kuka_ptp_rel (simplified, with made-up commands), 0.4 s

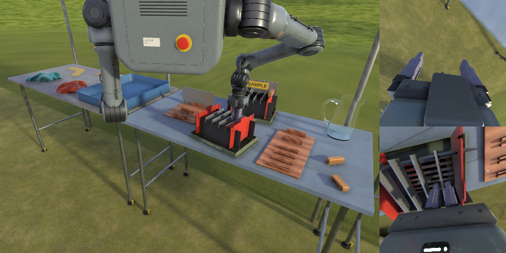R joints 68 51 -104 112 -66 -24 1, 347 -243 1046, -1 0 -100, -54 -84 1, 16. L joints -10 -3 27 113 10 -102 -37, 321 419 1043, 0 0 -100, 0 -100 0, 94. Torso joints 701. Base. Camera -778 -194 1592, 87 15 -48, 17 -98 0

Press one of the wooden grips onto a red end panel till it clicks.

R: PTP_REL {A1 4.90, A2 8.93, A3 1.38, A4 7.72, A5 -4.26, A6 3.35, A7 2.55}
R: GRIP(49.7)
L: PTP_REL {A1 -0.08, A2 -0.03, A3 0.01, A4 0.07, A5 0.00, A6 -0.02, A7 -0.01}
